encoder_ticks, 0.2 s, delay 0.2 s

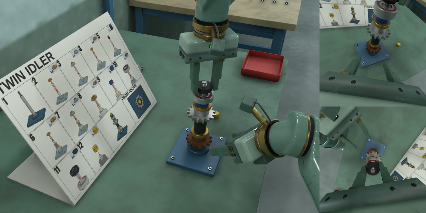R joints 114 16 -101 88 -107 100 -74, 506 -42 205, 0 1 -100, 92 38 0, 36. L joints 30 25 -46 128 48 -86 -139, 447 15 90, 54 -54 -65, -71 -70 0, 64. Torso joints 288. Base. Camera 529 591 610, 10 -80 -60, -99 -12 0
3342,2235,897,3047,835,3190,1203,36,2393,2327,1522,3510,2596,1068,468,64,288,0,0,2048

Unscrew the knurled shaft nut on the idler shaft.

3375,2231,855,3050,885,3154,570,24,2393,2327,1521,3510,2596,1067,468,64,288,0,0,2048
